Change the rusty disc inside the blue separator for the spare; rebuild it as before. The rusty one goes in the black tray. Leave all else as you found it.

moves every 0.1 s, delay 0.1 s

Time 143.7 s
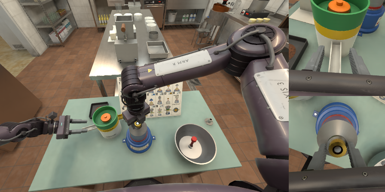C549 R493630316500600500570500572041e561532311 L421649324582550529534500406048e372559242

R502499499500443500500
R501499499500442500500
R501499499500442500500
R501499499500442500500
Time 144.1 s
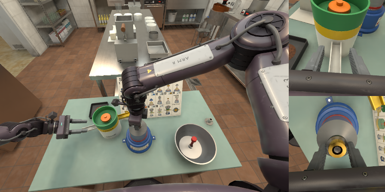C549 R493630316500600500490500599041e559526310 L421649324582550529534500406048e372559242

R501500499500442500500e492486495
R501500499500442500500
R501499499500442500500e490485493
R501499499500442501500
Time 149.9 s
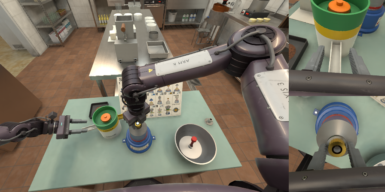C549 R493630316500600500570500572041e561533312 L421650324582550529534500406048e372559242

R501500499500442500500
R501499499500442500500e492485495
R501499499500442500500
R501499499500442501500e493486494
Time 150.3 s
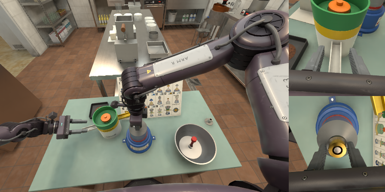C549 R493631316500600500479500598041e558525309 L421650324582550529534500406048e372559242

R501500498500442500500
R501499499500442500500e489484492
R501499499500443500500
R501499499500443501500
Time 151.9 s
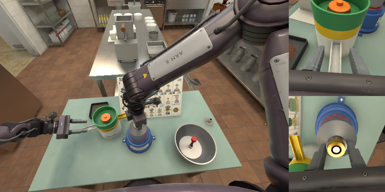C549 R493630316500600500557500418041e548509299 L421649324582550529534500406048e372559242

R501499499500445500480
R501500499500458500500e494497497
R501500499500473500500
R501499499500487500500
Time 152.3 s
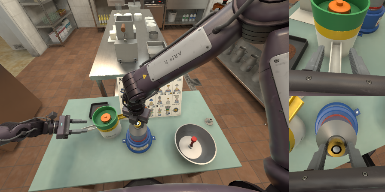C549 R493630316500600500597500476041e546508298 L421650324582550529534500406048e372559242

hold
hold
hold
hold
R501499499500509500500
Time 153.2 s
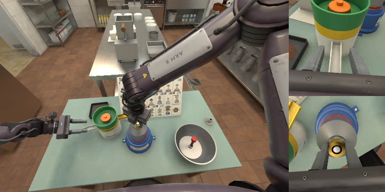C549 R493630316500600500578500437031e550511301 L421649324582550529534500406048e372559242

R502499498500555500500
R502499498500555500500e508513509
R502499498500555500500
R502499498501555500500
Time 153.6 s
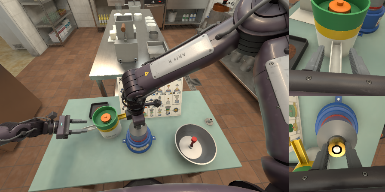C549 R493631316500600500505500400031e554517305 L421650323582550529534500406048e372559242

R502499498501554500500
R502499498500551500500
R502499498500547500500e504511505
R502499497500540500500
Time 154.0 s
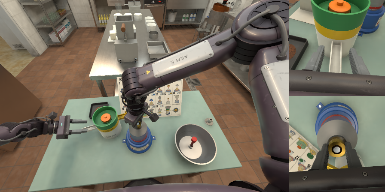C549 R493631316500600500434500425031e558523308 L421650323582550529534500406048e372559242

R502499497500535500500
R502499497500533500500
R502499497500532500500
R502499497500531500500
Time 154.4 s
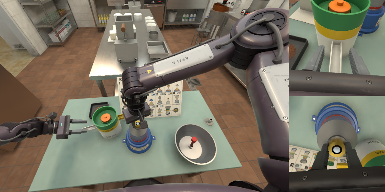C549 R493631316500600500405500468031e560528310 L421650323582550529534500406048e372559242

R501499497500531500500
R501498497500532500500e500506502
R501498497500532500500
R501498497500531500500
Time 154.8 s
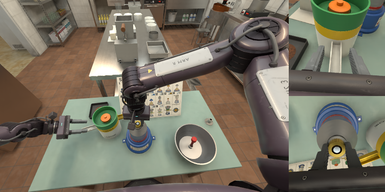C549 R493631316500600500401500516031e561531311 L421650323582550529534500406048e372559242

R501498497500532500500
R501498497500532500500
R501498497500531500500e499505501
R501499499500495500500
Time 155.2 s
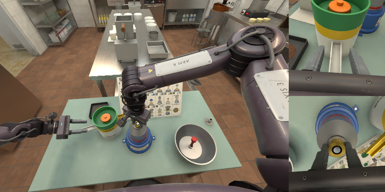C549 R493631316500600500418500558033e562534312 L421649323582550529534500406048e372559242

R502499500500482500490
R502499500500494500490
R502499499500501500490
hold
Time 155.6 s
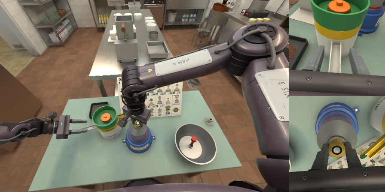C549 R493630316500600500410500544031e562533312 L421649324582550529534500406048e372559242

R502499499500501500517
hold
hold
hold
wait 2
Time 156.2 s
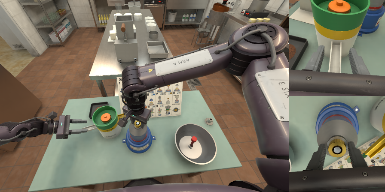C549 R493630316500600500411500545048e562533312 L421649324582550529534500406048e372559242

R500499499 L501500499
R500493499 L504503500
R501486499 L507507502
R501476499e500480494 L512512503
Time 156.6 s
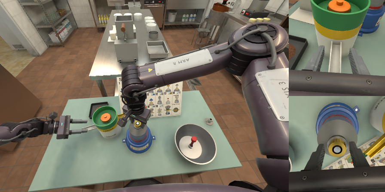C549 R493628317500600500411500545048e562531311 L422651324582550529534500406048e372560244

R502469499500500500492e500473491 L515516504
R506471499 L515517504
R511478499 L512515503
R522489501500503501500 L509510502
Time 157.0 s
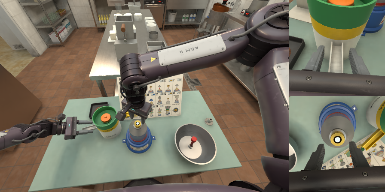C549 R495617317500600500411500545042e565523308 L427658326582550529534499406048e374564250

R534499502500506502500 L506505501500500500460
R544507503500512504500 L504502500500500500460
R549511503499519506500 L502499499500500501460
R551513503499523507500e558517480
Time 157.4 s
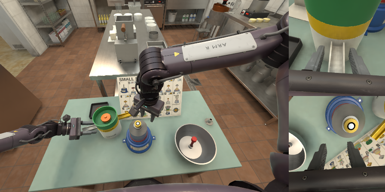C549 R507617318497600501416497554040e580525305 L429661327582549529534499406048e375565251

R550514503499525507500e556518474
R549515504498526508500e554522468 L500500499500500500468
R549517504496527508500e551523463
R550518504495526508500
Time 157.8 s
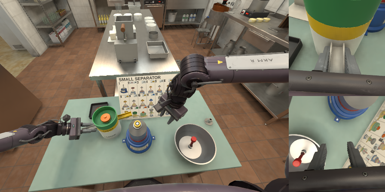C549 R529623320486599501442490581040e605533294 L429661327581550529534500406026e374565251

R549518504495526508500
R549518503495526508500
R548518503494525508500
R548518504493525508500
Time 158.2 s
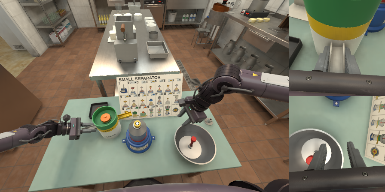C549 R553633322472596502485494599040e625547269 L428661327581550529534500406026e374565251

R547519504492525508500
R547521504491525508500
R546522504491524508500
R541522504491522507500 L500500499
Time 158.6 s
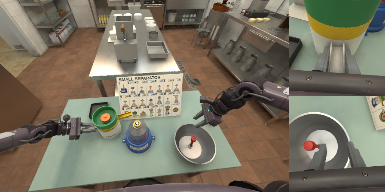C549 R574642325461592502524508597040e630553258 L428661327581550529534500406026e374565252

R534522503491520506500
R522518502494514505500
R510513501496508503500
R502506500498504501500
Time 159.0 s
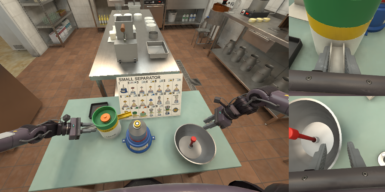C549 R586650326454589503545521587040e630554257 L428661327581550529534500406026e374565251

hold
R500499499
hold
hold
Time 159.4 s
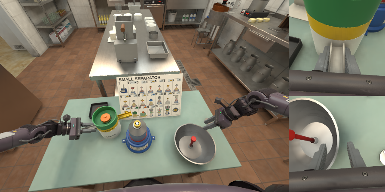C549 R587652326453588503548523585040e629554258 L428661327581550529534500406026e374565252

hold
R498499500
hold
hold
R499500499
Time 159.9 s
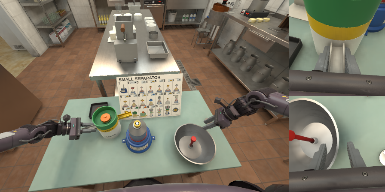C549 R586652326453588503548523585040e629554258 L428661327581550529534500406026e374565251

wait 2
L500495499
L500490499
L501479499501500499500
L502468499
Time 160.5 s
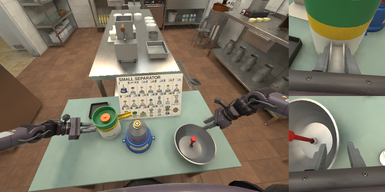C549 R586652326453588503548523585040e630554258 L428658326581552529534499406026e373562249

L503458496501501498500
L505452493501503498500
L508450491501504498500
L511450489500504498500
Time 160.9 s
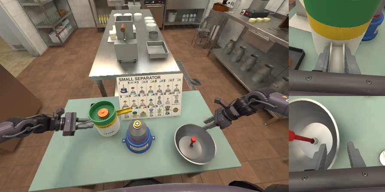C549 R586652326453588503548523585040e630554258 L430643325581551527532500405026e371558242

L514451487500504498500
L517452486501505498500
L520454485501505498500
L523456485500505498500
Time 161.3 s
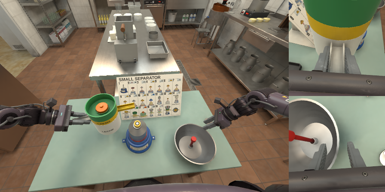C549 R586652326453588503548523585040e630554258 L436620319583552521525500403026e370554230

L527459486500505498500
L531462487501505498500
L537467489501505498500
L541473491500505498500
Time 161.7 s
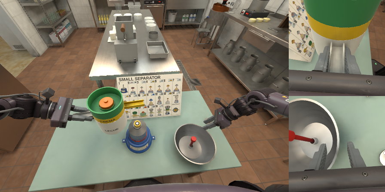C549 R586652326453588503548523585040e630554258 L449603314584552515518500402026e370553228

L544484496500505498500
R500499499e499500501 L544495501501504498500e503491532
L536506504500504498500
L525511505500503498500
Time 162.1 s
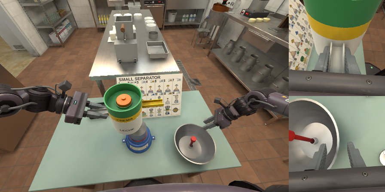C549 R586652327453588503548522585040e629554258 L466599313585551510512500401026e370551237

L514513503
L505509501501501499500
L500505499
hold
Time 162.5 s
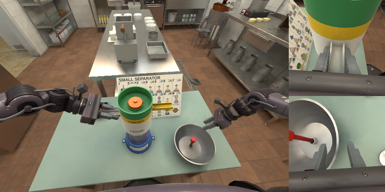C549 R586653326453588503548523585040e629555258 L474604315585551507509499400026e371551246

L499499499500500498500
L499498500500500497500
hold
hold
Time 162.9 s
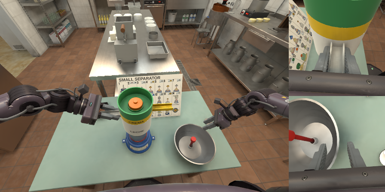C549 R586652326453588503548523585040e629555258 L474605315586551507508499400026e371551246

hold
hold
L499498498
L498498498
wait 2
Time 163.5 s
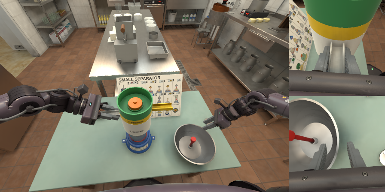C549 R586652326453588503548523585040e629555258 L474605315586551507508499400026e371551246

hold
L500503499
L500510499
L499519499
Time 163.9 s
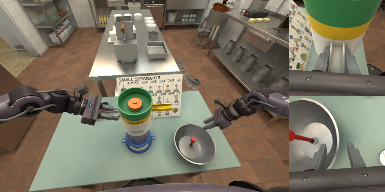C549 R586652326453588503548523585040e629555258 L474607315586551507508499400026e371552247

L499525499
L499529498
L499529498e503502511
L500526498e503503512
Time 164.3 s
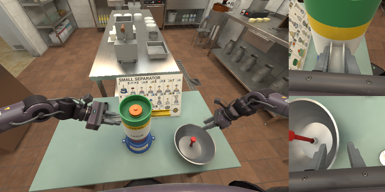C549 R586652326453588503548523585040e629555258 L474620315586550507508499400026e373553250

L500523499
L500522498
L499520499
L499517499
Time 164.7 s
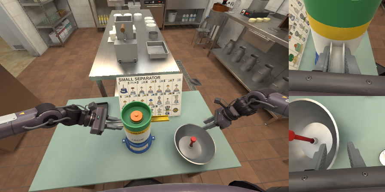C549 R586652326453588503548523585040e629555258 L474631315586550507508499400026e374556254

L499515499
L499512499
L500510498
L500507499
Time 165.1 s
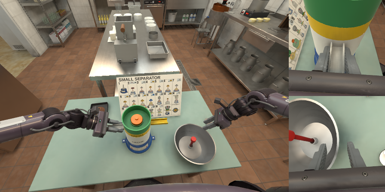C549 R586652326453588503548523585040e629555258 L474636315586550507508500400026e375558256

L499505499
L499503499
L499502498
hold
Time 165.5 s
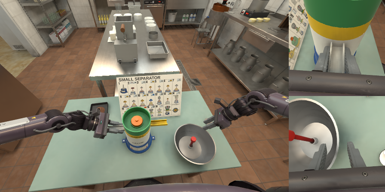C549 R586652326453588503548523585040e629555258 L474640315586551507508499400026e375560258

hold
hold
L500499499501500500522
hold
hold
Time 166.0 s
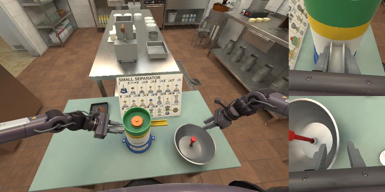C549 R586652326453588503548523585040e629555258 L474639315586551507508500400026e375559258

hold
hold
hold
R498502499 L497497498
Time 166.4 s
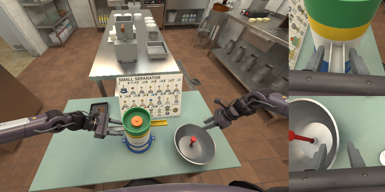C549 R586652326453588503548523585040e629555258 L474639315586550507508500400048e375560258

R495506500 L494492498
R492513500 L489486499
R489519500 L484480498
R487522500 L480476498500500500540
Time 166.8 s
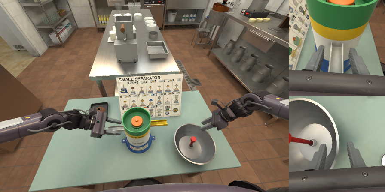C549 R584657327453588503548523585040e629555260 L470635315586551507508500400048e374558255

R487521500 L478476498500500500540
R490516500 L472481501500497500540
R494510500 L462489506499492501540
R497505499500500500460 L455497510499488501531
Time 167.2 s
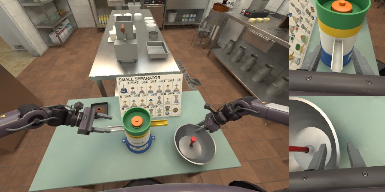C549 R579666327453588503548523585040e627558266 L456626316585551512514500401073e370555241

L451503513500486500500
L452506513500485500500
L457507512500486500500
L467506509501489499500
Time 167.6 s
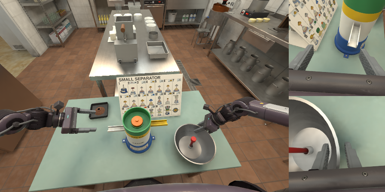C549 R579666327453588503547523585023e627558267 L438628321581552528533500406090e370555233

L478504506501493499500
L488501503
R500500500 L496500501500499500500
R500500500501500499500 L500500499500499500500
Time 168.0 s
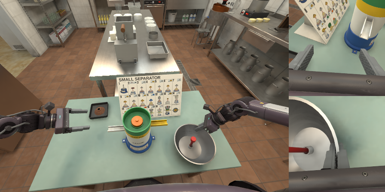C549 R579666327452588502547524585002e627558267 L429629324579550536541500409090e370555229

hold
hold
hold
hold
L501500500
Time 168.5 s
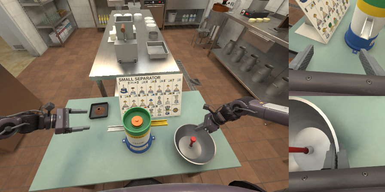C549 R579666327452588502547524585002e627558267 L430629323578550536542500409090e370555229

hold
hold
hold
R500496500 L500499499
R500490500
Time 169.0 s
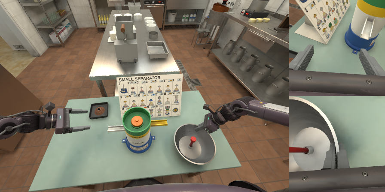C549 R579666327453588502547523585002e627558267 L430630324578550536542500409090e370555229

R499481499
R498472498
R496463495
R492457493
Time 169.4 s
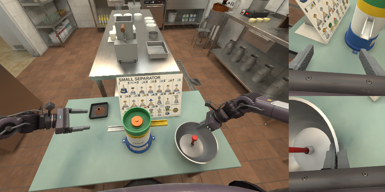C549 R578654326454589503548522585002e629555261 L430629324578550536542500409090e370555229

R488455491
R484455490
R482455490
R480456489
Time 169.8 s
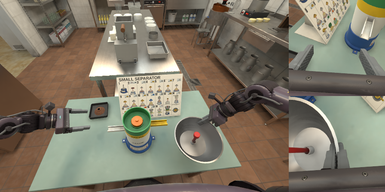C549 R573637323454589503548522585002e630554255 L430629324578550536542500409090e370555229

R477458489499500501500
R475460490
R473461490
R471461491
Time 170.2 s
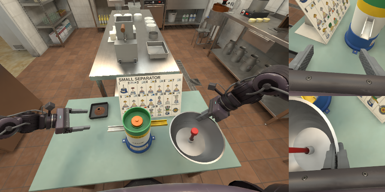C549 R561617319454589503548522585002e631553252 L430630324578550536542500409090e370555229

R469463493
R467465494
R465467497e493486524
R464469499e491481527
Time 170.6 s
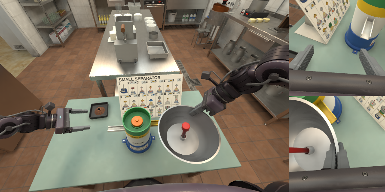C549 R546602317454589503548522585002e629548260 L430629324578550536542500409090e370555229

R462471503e488479531
R459475505e483479535
R458480510499500501500e480480537
R458485514e475481538
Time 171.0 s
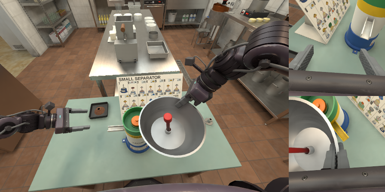C549 R529591320454589503548522585002e622539275 L430629324578550536542500409090e370555229

R458492519e471485539
R460498522e468488537
R464504525e469492533
R469509526e470497529
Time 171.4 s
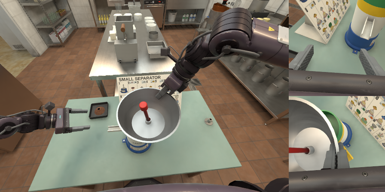C549 R511590329454589503548522585002e609533291 L430629324578550536542500409090e370555228

R477513522e476501522
R485514518e482504516
R493511511e490505510
R498508504e496504505
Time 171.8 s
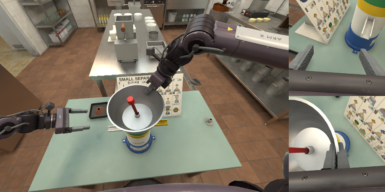C549 R502596337454588503548522585002e600534298 L430629323578550536542500409090e370555228

R501504500499500501500e498502502
hold
R501498499
R501498499499500501500
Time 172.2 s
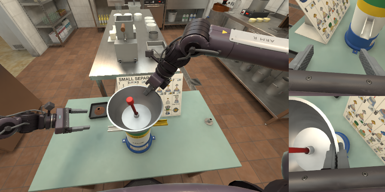C549 R502597338453588502548523585002e600534298 L430629323578550536542500409090e370555228

R501499499
R502502499499500502500
R502505498498500502500
R503506498
